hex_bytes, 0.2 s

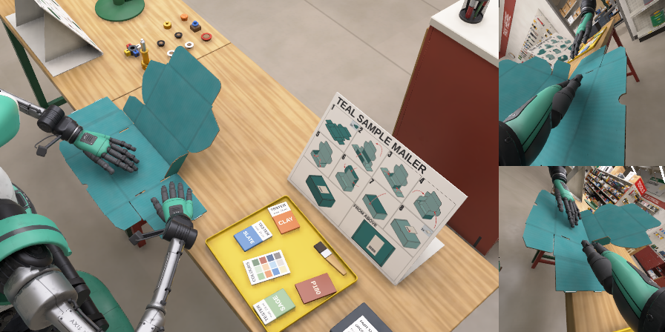R -199 1208 745, -5 98 19, -20 -20 96, 30, tips 56 104 74, 27 144 96, 4 154 101, -18 145 97, -39 120 88. L -409 1243 952, 31 95 -11, -90 32 30, 17, tips 56 -104 75, 25 -138 103, 5 -133 119, -15 -133 109, -40 -123 85. Base. Camera 2048, 0 79 61, 100 0 0

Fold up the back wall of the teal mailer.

7CD78D750786820782AEE80080080080080080080080080080080080080080080076075F68D77A80B906CF98008008008107BE7B67F47937C77E4783785800800800800800800
